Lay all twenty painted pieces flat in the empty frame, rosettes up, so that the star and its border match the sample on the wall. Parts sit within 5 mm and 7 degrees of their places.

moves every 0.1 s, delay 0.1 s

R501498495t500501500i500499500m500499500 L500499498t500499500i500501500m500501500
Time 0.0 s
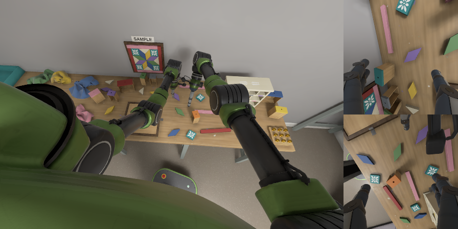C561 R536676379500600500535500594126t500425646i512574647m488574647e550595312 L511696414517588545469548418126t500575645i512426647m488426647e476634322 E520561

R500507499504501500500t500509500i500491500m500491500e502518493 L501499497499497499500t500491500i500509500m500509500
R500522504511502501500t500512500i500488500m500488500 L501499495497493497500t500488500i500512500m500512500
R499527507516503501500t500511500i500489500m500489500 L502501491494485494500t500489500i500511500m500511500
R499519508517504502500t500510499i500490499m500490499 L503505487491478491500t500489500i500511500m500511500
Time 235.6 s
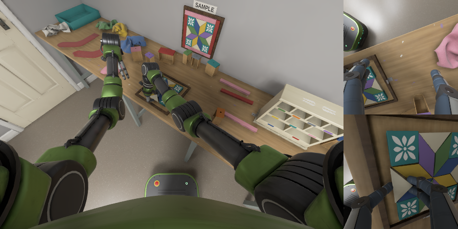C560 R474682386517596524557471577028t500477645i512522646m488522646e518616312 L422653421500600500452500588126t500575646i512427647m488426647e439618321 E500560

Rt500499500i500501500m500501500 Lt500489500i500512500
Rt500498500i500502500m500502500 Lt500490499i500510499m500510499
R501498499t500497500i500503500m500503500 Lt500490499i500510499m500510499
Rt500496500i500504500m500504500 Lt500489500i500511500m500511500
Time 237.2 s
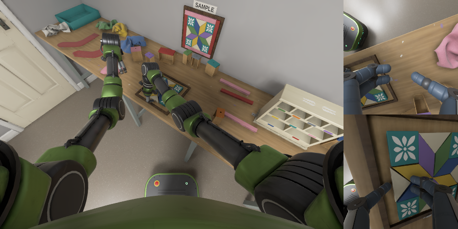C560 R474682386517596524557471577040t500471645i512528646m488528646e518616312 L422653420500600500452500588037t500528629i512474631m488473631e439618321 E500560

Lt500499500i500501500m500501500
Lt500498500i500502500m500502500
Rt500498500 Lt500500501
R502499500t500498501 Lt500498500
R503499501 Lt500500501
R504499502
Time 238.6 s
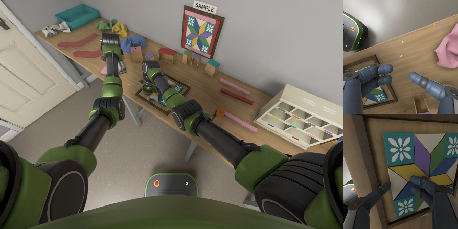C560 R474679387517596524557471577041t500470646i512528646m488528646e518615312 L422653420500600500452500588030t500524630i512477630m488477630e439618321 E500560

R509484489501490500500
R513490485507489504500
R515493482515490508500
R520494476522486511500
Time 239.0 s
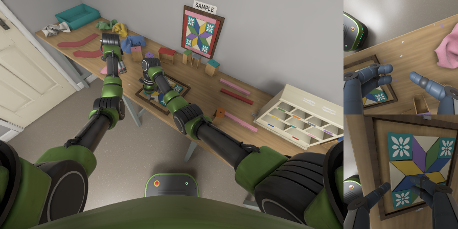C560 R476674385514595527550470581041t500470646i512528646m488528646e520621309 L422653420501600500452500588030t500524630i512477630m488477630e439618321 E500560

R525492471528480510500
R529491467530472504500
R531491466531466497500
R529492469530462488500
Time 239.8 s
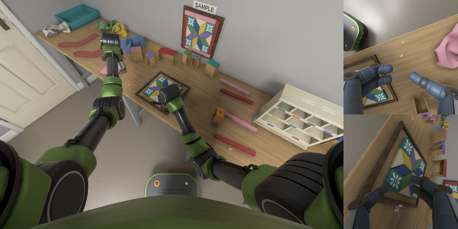C560 R490669370482568571501428569041t500470646i512528646m488528646e541653272 L422653421500600500452500588030t500524630i512477630m488477630e439618321 E500560

R517494483514464464500 L509498498500502500500
R516494485510465462500 L519498498500503500500
R516494485507466460500 L528500497500504500500
R515493486504467459500 L537501497500506500500
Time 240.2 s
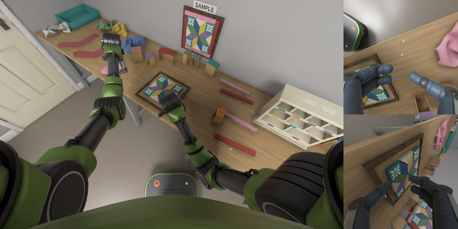C560 R496667364474562574448427543041t500470646i512528646m488528646e544656264 L423653421501600500453500588030t500524630i512477630m488477630e440618321 E500560

R516493486500468458500 L544504496500507500500
R516492487496469457500 L549505496500508500500
R517491487492471457500 L550506496500508500500
R518490488487472459500 L551506496500508500500
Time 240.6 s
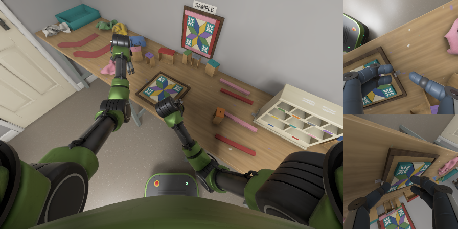C560 R501665360478571567410459513041t500470646i512528646m488528646e543656262 L435654420500600500459500591030t500524630i512477630m488477630e445620320 E500560

R520489488483472462500 L551507496500508500500
R521488489478471467500 L551508496500508500500
R523488490474470472500 L550508496500508500500
R523487493471468479500 L550508495500508500500
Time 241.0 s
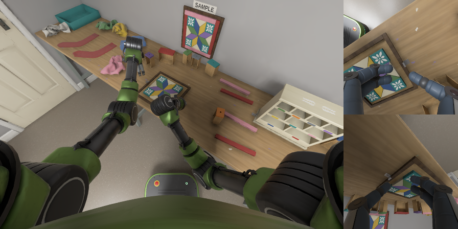C560 R508662355496588548402507479041t500470646i512528646m488528646e540655265 L454656419500600500469500595030t500524630i512477630m488477630e453622318 E500560

R523487497469466485500 L550507495500509500500
R521487500472461490500 L550507496500509500500
R519488502477456494500 L550507496500508500500
R517488504484451497500 L550507496501508499500
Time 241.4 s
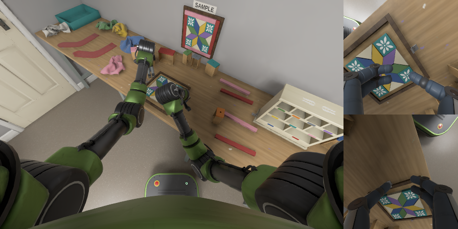C560 R514659353503598520417513446041t500470646i512528646m488528646e538652273 L468659418500600500477500597030t500524630i512477630m488477630e459623317 E500560

R516489506491448499500 L550508495501508499500
R513489507495450500500 L546507495500508499500
R511491508497455501500 L541507496500507500500
R507493507498466501500 L532505497500505500500
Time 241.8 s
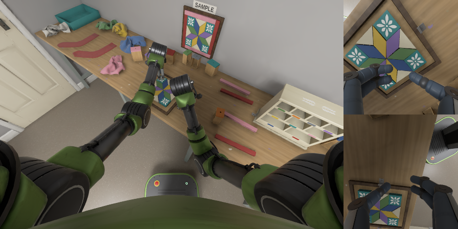C560 R520655355501600501465502406041t500470646i512528646m488528646e542652275 L486662417500600500487500599030t500524630i512477630m488477630e466622316 E500560

R505495506499476501500 L522504498
R502497503500486501500 L512501499
L505500498500501500500
hold
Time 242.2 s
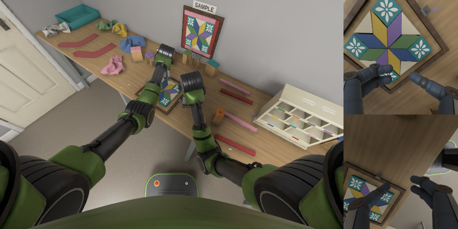C560 R522653357500600500496500400041t500470646i512528646m488528646e544652277 L494664416500600500492500600030t500524630i512477630m488477630e470620317 E500560

R500499499
L500499499
hold
hold
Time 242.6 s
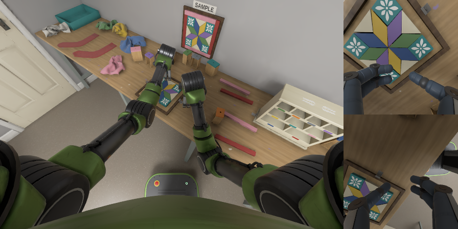C560 R522653357500600500500500400041t500470646i512528646m488528646e545652277 L495664416500600500493500600030t500524630i512477630m488477630e470620317 E500560

hold
hold
R499500499 L499499499
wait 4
B501500495
B502500484
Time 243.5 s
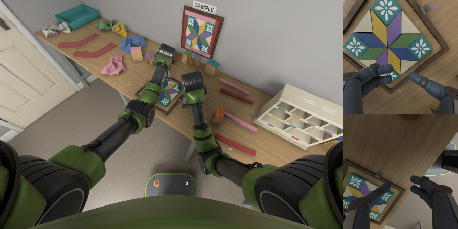C560 R522653357500600500499500400041t500470646i512528646m488528646e545652277 L495664416500600500493500600030t500524630i512477630m488477630e470620317 E500560

B504499470
B505498457
L501499499 B507497446
B508497436
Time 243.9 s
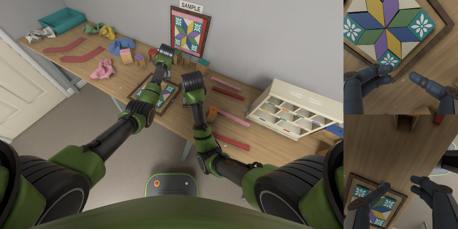C560 R522653358500600500499500400041t500470646i512528646m488528646e544652278 L495664416500600500493500600030t500524630i512477630m488477630e469619316 E500560

B509497429
B509497424
B509497422
B509496422
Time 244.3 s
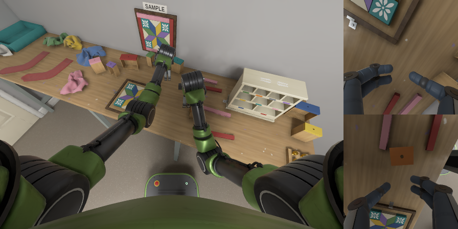C560 R522653357500600500499500400041t500470646i512528646m488528646e545652277 L495664416500600500493500600030t500524630i512477630m488477630e470620317 E500560

B509496425
B509497431
B508498439
B506498448
